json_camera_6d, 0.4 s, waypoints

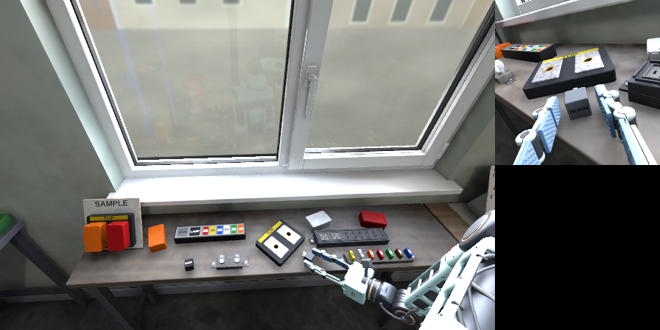R 241 341 794, -73 -19 66, 66 -46 60, 49. Base. Camera 776, 0 -80 -60
{"arm": {"position": [0.241, 0.341, 0.794], "rotation": [-0.186, -0.866, -0.464, 0.659, -0.460, 0.595], "gripper": 0.049}, "base": [0.000, 0.000, 0.000]}

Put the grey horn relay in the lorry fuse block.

{"arm": {"position": [0.241, 0.341, 0.794], "rotation": [-0.189, -0.865, -0.465, 0.651, -0.464, 0.600], "gripper": 0.008}, "base": [0.000, 0.000, 0.000]}
